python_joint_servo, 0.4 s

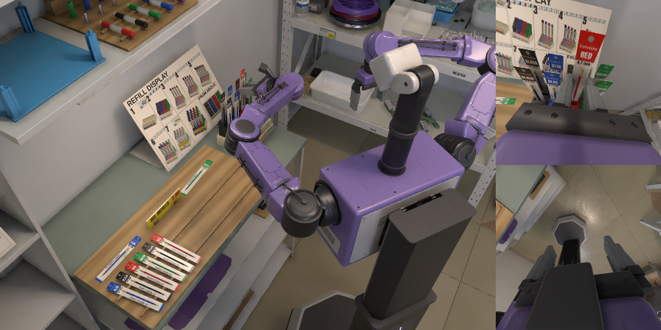R joints 150 50 58 119 -15 -110 93, 383 -182 297, 0 0 -100, 0 -100 0, 94. L joints 98 12 77 73 1 106 64, 711 101 217, 78 47 -42, 52 -86 -1, 24. Torso joints 761. Base. Camera -520 662 1265, 62 -28 -73, -43 -90 -1
right.servo_j([2.618, 0.881, 1.021, 2.073, -0.270, -1.915, 1.627])
right.gripper.move(0.094)
left.servo_j([1.703, 0.202, 1.349, 1.276, 0.025, 1.850, 1.120])
left.gripper.move(0.024)
torso.move(0.761)
base.move(0.000, 0.000, 0.000)

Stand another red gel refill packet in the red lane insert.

left.servo_j([1.694, 0.199, 1.345, 1.272, 0.021, 1.848, 1.127])
left.gripper.move(0.015)
